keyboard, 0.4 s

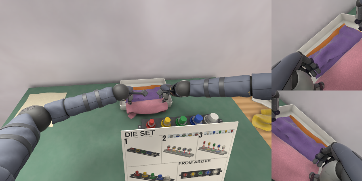R 161 579 455, -6 100 0, -22 -1 98, 21, tips 15 29 124, 21 65 125, 4 65 125, -13 65 122, -28 67 109. L -30 580 442, 6 100 0, -6 1 -100, 20, tips 15 -29 125, 21 -65 125, 4 -65 126, -13 -65 122, -28 -67 109. Base. Head 0 48. Camera 662, 0 74 67, 100 0 0

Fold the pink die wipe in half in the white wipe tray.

R> d1 f18 s11 x2 thumb 0 2 0 index 0 -1 0 L> d1 f18 s12 x1 index 0 2 0 little 0 2 0
